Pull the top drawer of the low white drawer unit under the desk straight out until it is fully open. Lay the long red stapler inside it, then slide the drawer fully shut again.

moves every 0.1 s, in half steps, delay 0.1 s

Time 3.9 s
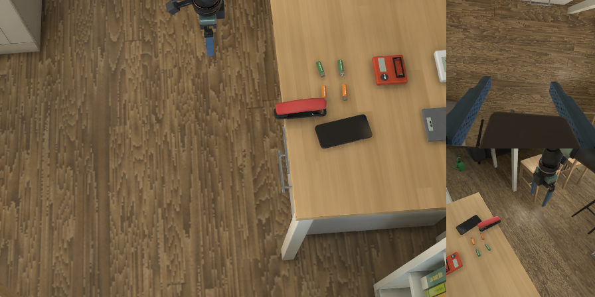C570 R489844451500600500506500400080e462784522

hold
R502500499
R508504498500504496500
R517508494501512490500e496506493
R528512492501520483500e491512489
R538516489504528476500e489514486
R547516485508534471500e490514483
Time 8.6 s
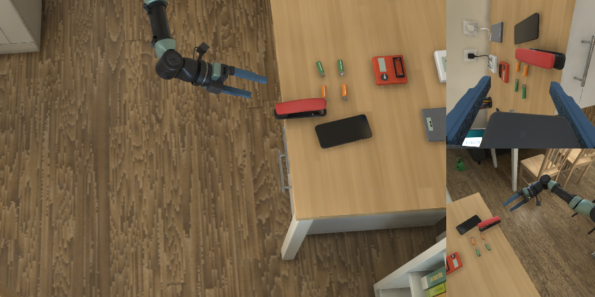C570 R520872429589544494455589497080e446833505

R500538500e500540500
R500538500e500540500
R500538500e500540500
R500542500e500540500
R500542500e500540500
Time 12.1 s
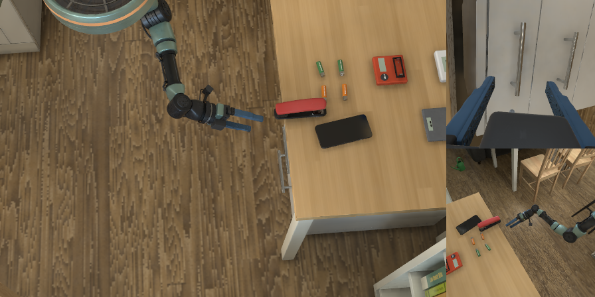C570 R522934429589544494455589497062e446895505

R565530495
R577538495
R579538494500500500500
R570534495
R557528498
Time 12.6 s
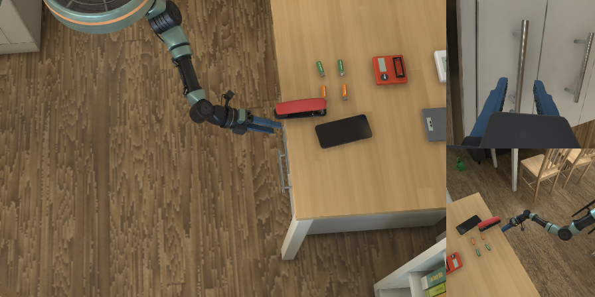C570 R539942428590544495456590497035e455890497

R548524499
R538520498
R528516497
R518510499500500500465
hold
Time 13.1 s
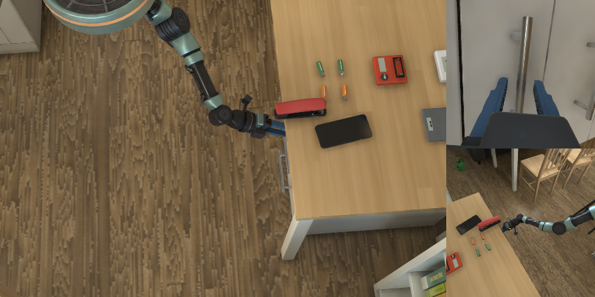C570 R552949427590544495456590497035e461884487

hold
hold
hold
hold
R493500500
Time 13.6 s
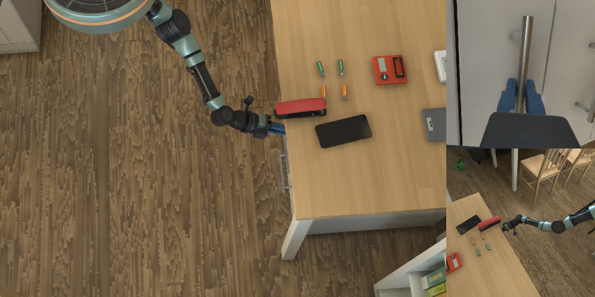C570 R553949427590544495456590497012e461884486

R486500499
R469500500
R447500497
R420500495
R395500493
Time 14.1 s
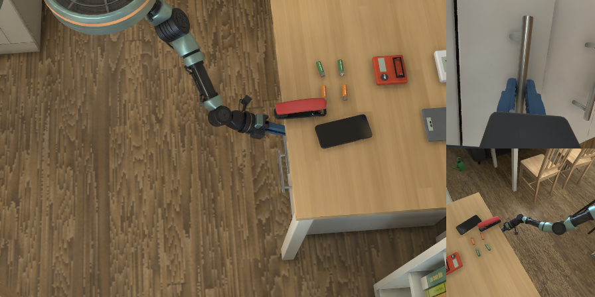C570 R549949427590544495456590497012e459886489

R393500493
R391500494
R388500493
R386500494
R388500493
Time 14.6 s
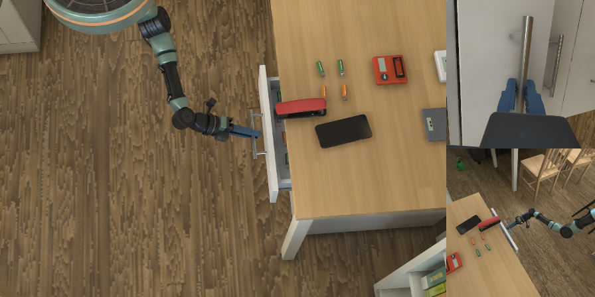C570 R520949425590544495456590497012e444896497

R388500493
R385500493
R385500493
R385500493
R385500493
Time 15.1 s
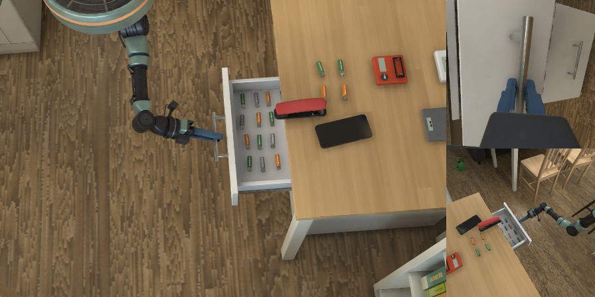C570 R491949424590544495456590497012e429901499

R384500491
R384500491
R384500491
R384500491
R393500490
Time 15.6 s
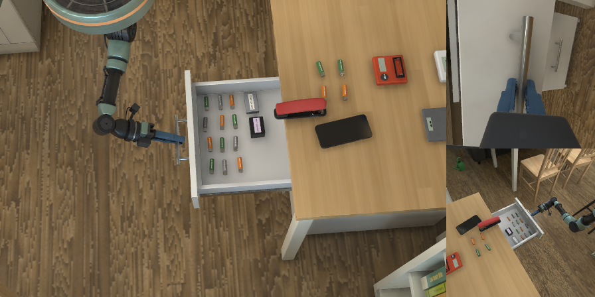C570 R461949422590544495456590497012e418902496

R410500491
R435500493
R456500494
R471500494
R478500495
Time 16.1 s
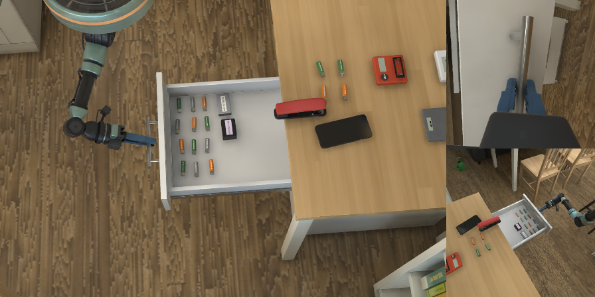C570 R441949421590544496456590497012e404901493

R482500494
hold
hold
R500500500500500500500
hold
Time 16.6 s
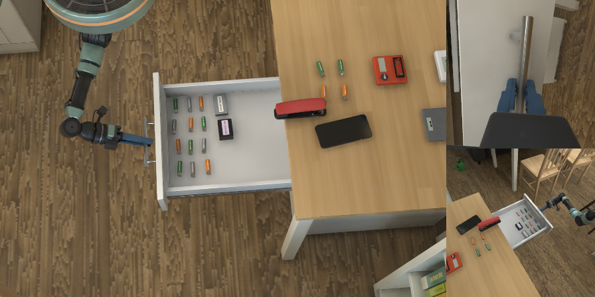C570 R439949421590544496456590497012e402901493

hold
hold
R500500500500500500523
hold
hold
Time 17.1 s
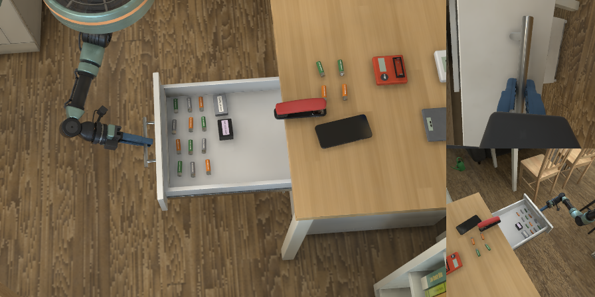C570 R439949421590544496456590497016e402901493

hold
R495498499
R480494498
R467482499498500501500
R458460500495498503500
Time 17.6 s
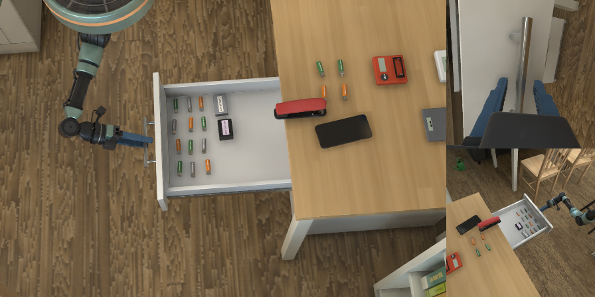C570 R437948420590544496456590497035e401901493

R463436501490492503500
R480412503483484506500
R499398503476480507500e471494506
R513392502474478507500e447486504
R526396505475476506535e432478499
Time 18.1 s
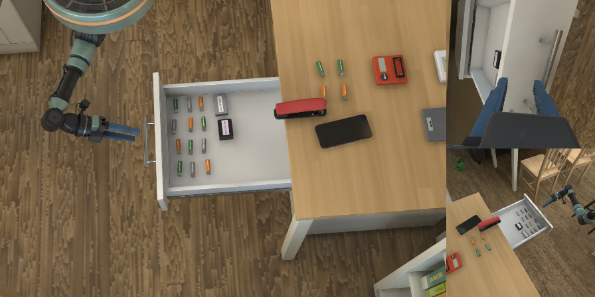C570 R430929421588548498453586481035e396900494

R548406506475476506500e431472491
R570422504475476506500e444474480
R591442503474476507500e472484470
R603458503474478507500
R605468504475478506500
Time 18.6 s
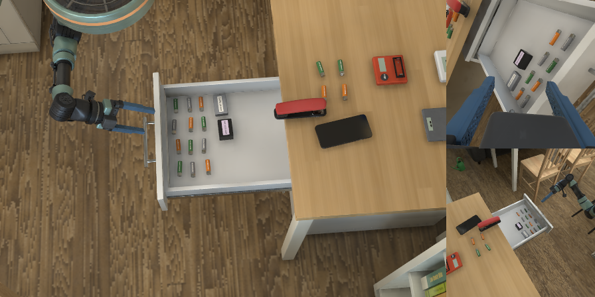C570 R445906422583555506454574451070e381894489

R604470502474478504500
R604472502473478505500
R604472502474478507500
R606472501474478507500
R605474499474478507500
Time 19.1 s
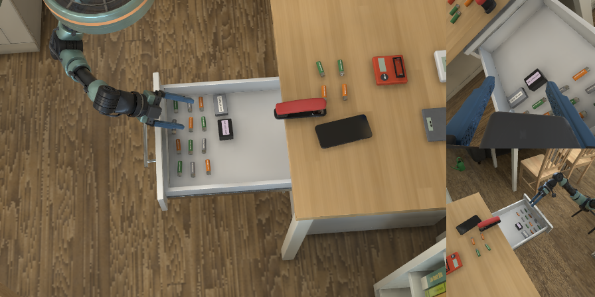C570 R474898423578562509464557426070e383889472

R603474500475478506500
R605472499474478507500
R605472499474480507500e572458426
R605472499474480507500e583460436
R605474499474478507500e585450439
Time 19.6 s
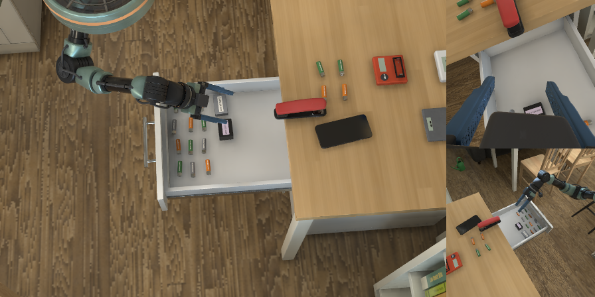C570 R503890424571570510479534408070e397877449

R606472497474478507500e591446449
R606472497474478507500e602454468
R601472497475480506500e606464485
R590476497477482505500e597472497
R571482497482486504500e575472501
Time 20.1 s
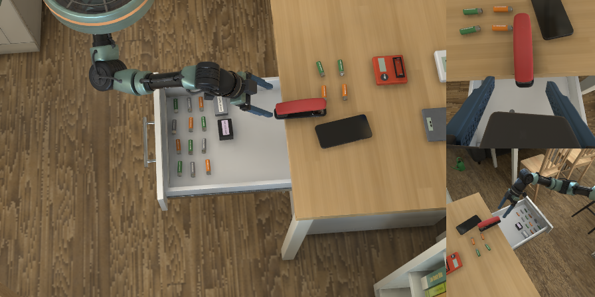C570 R532883425564576507498511401070e424864437

R546488495488490503500e548474499
R526494496492496502500
R511498498
hold
R498500497499500498500
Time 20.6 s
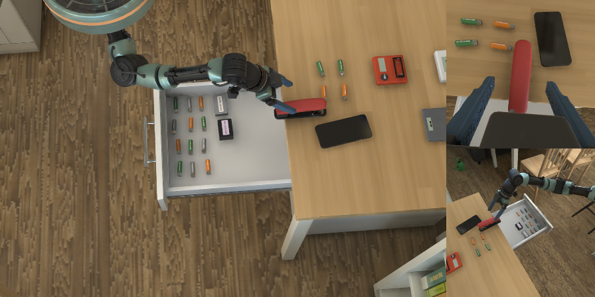C570 R544880425562579504506500400070e436858437

R499500498
hold
R502504499
R504512500
R510524501
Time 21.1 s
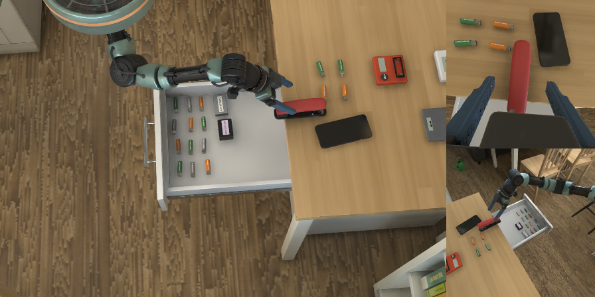C570 R544880424562578504506500400070e436858437

R520538502
R527548502
R528550504
R527546502
R529540501
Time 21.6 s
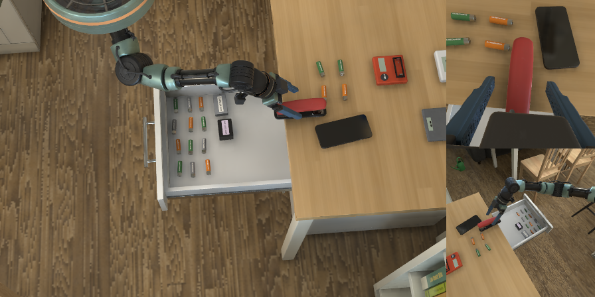C570 R549890425562578504507500400070e439861440

R526534501
R520526502
R513516502
hold
hold
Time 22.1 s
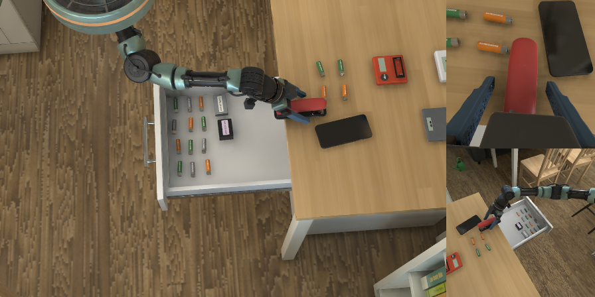C570 R555898425562578504507500400070e444862442

R499500498500500500460
R500500500500500500460
R500500500500500500460
R500500500500500500460
R500500500500500500463
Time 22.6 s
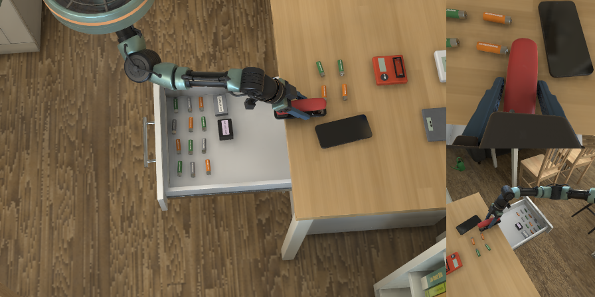C570 R555899425562578504507500400037e444862442

hold
hold
R497494499
R495484499
R490466499
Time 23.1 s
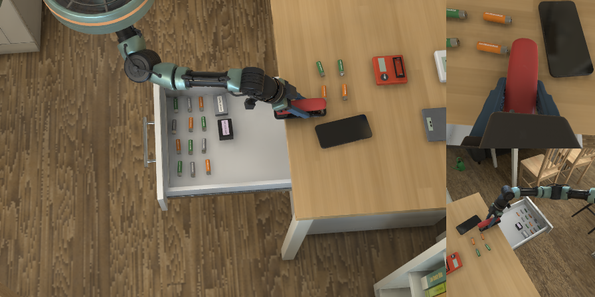C570 R555898425562578504507500400035e444862442

R488454500e496490493
R488458500
R493470500
R495484499
R498492501
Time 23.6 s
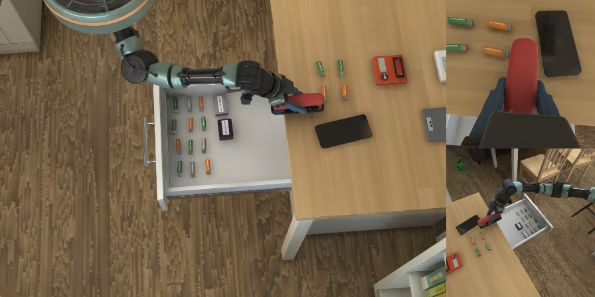C570 R552889425562578504507500400035e442859440

R500498500
hold
hold
R492498498
R481498493
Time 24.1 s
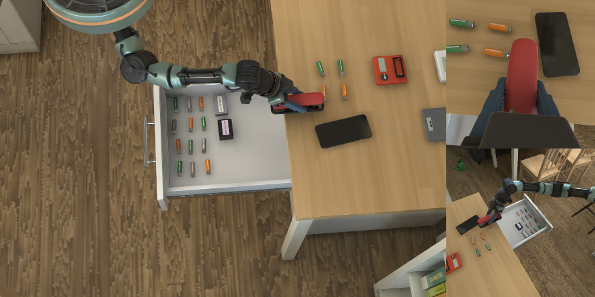C570 R552889425562578504507500400035e442859440

R462500483
R444500478
R425498469
R412500463501500502500e434524496
R405504459e433528501
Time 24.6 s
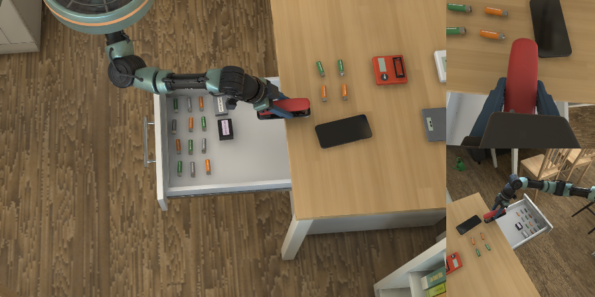C570 R540889420562578503506499400035e432862438

R406510461
R422536468
R444568478
R469592488
R487600494
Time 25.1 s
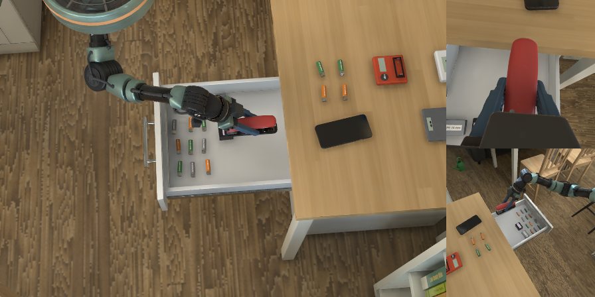C570 R518897411562578504506500400035e415871441

R499602498e502538534
R500602500
R500604500
R499602498
R500596500
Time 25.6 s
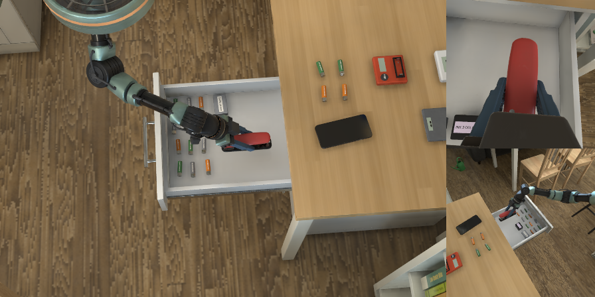C570 R517925410562578504507500400035e415881449

R498586501
R498568501
R499546498
R500530500
R500518500
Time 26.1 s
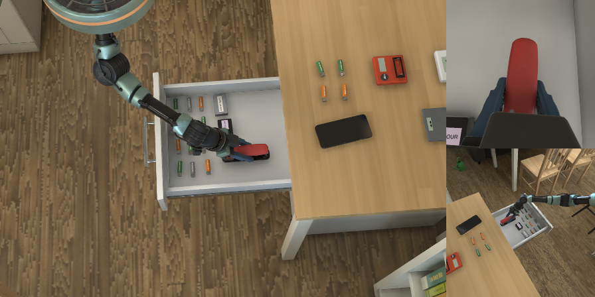C570 R517947410562578504507500400035e419884453

R500510500
R500504500500500500523
hold
hold
hold
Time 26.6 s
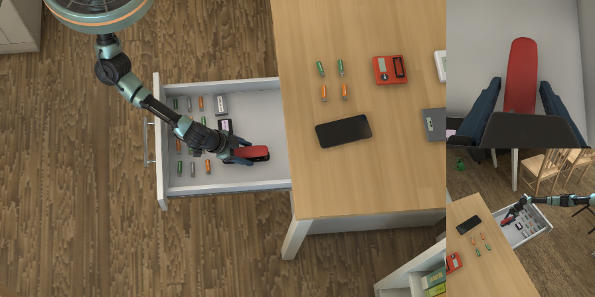C570 R517950410562578504506500400058e419884453

hold
hold
R494490501e494508509
R487476501
R476456503
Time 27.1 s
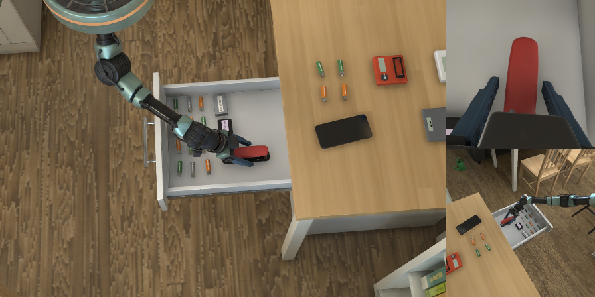C570 R516949410562578504506500400058e419884454

R464438503499500498500
R452424506
R444416508502500499500
R432418508502500499500e451508520
R420430511502500499500
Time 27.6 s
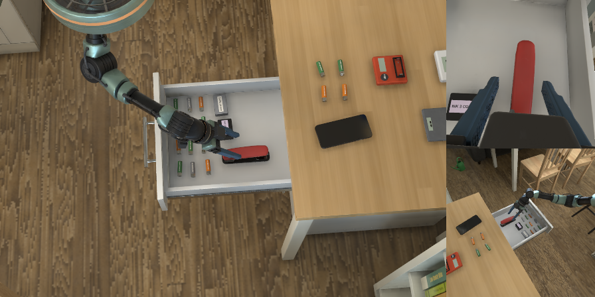C570 R506931411563578503506499400058e407887456

R408448514
R399466515502500499500
R394484515e460522557
R392494514e467522562
R392498514502498499500e473518559
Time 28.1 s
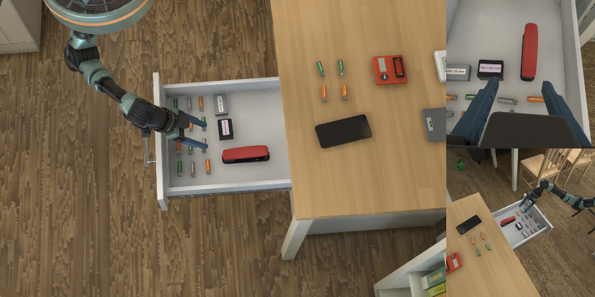C570 R480918414564577502504499400058e394891469

R392500514
R392500514502500499500
R390500515
R390502515502498499500e458492539
R399512515e444482534
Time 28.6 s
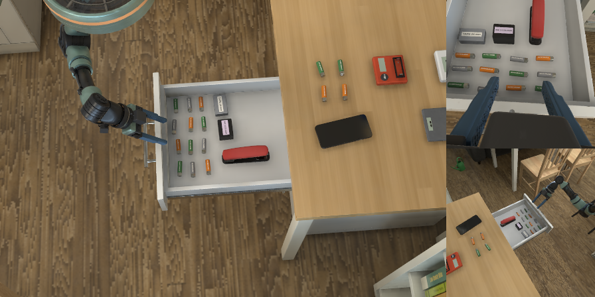C570 R450918418565576502504499400058e387895484

R426546512e455486534
R459578509502500499500e489500532
R493582504
R515568502
R530544503
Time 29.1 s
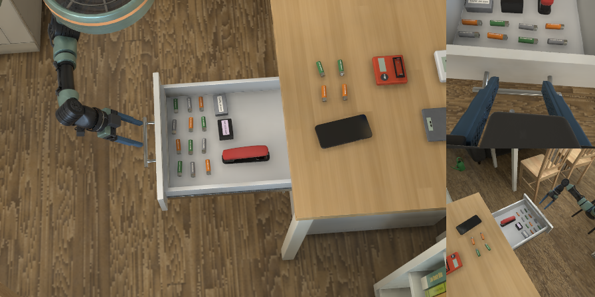C570 R434931420566575503504500400058e381894492

R539520502
R543506502
R548502501499500498500
R560500503499500494500
R585500505500500488500
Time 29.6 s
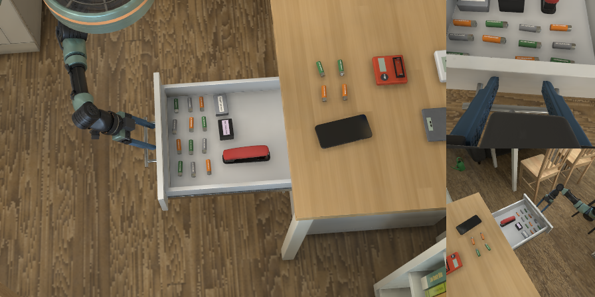C570 R444937421566575503504500400059e385896492

R601500504501500486500
R612500507501502486500
R619500507500502484500
R619500507501500483500
R618500505501500483500
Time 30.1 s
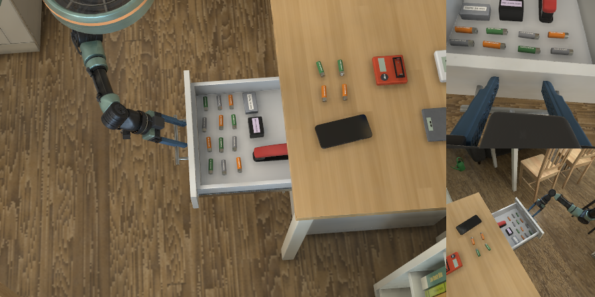C570 R470938422574567503504500400058e397899491

R616500506500500484500
R616498506500502484500
R614498506501502483500
R614498506501500483500
R613498504500500484500
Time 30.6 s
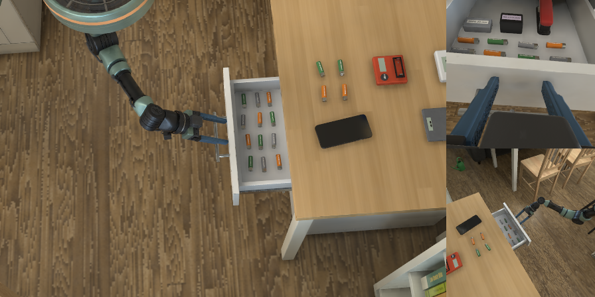C570 R501938425584555504505500400058e406900485

R613498504500502484500
R613498504501502486500
R611498505501502486500
R610498503500502484500
R602498501500502484500
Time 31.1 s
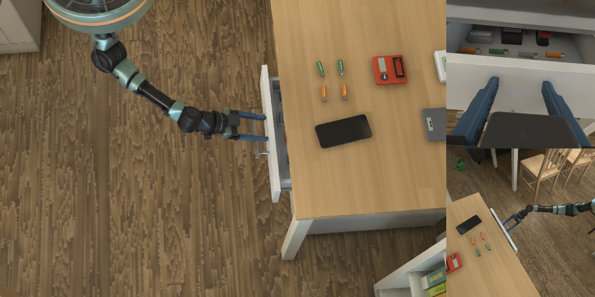C570 R532938427591542505505500400058e415894468

R592498500499502487500
R570498500499502491500
R547498500499502494500
R529498498
R521498499
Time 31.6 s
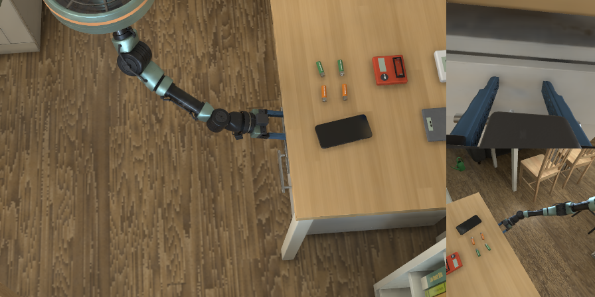C570 R553938428595532504504500400058e435888463

R516498500
R514500501
hold
R507500500500500500500
hold
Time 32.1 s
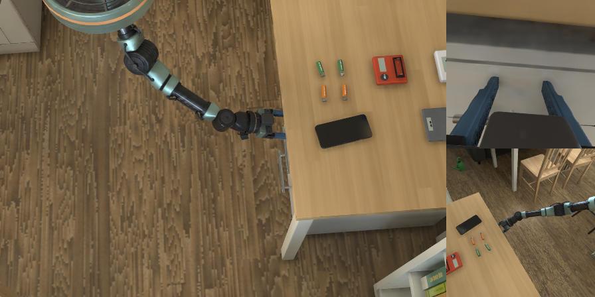C570 R557937428595532504504500400058e439886462

hold
R497498499500502500522
R483496499
R456492497
R434484496e419526502
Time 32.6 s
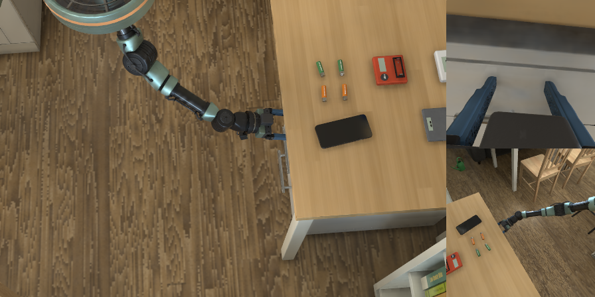C570 R555937428595532504504500400072e437887462

R415480495
R406478496
R412478497
R425484499
R447490497
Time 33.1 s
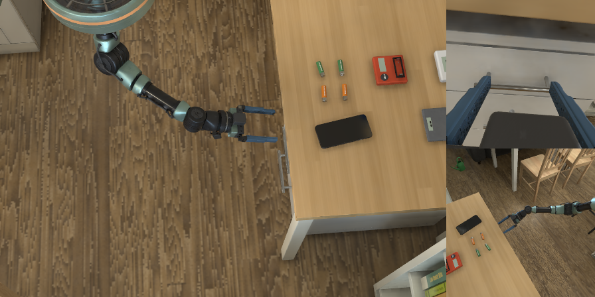C570 R534931426595532503503500400080e414894468

R468494498
R486498499
hold
hold
R500500500
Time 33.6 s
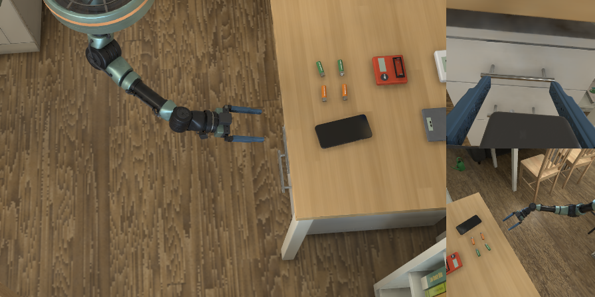C570 R525930426595532504504500400080e409896472

hold
hold
hold
hold
hold
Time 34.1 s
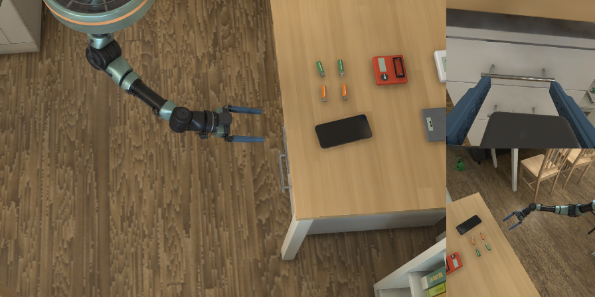C570 R525930426595532504504500400080e409896472

hold
hold
hold
hold
hold
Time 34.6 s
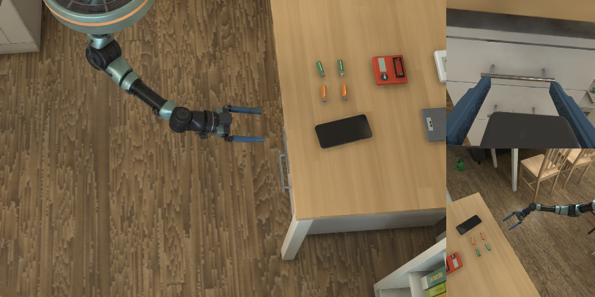C570 R525930426595532504504500400080e409896472

hold
hold
hold
hold
hold
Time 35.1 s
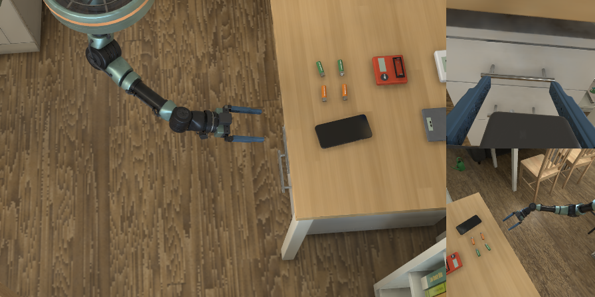C570 R525930426595532504504500400080e409896472

done
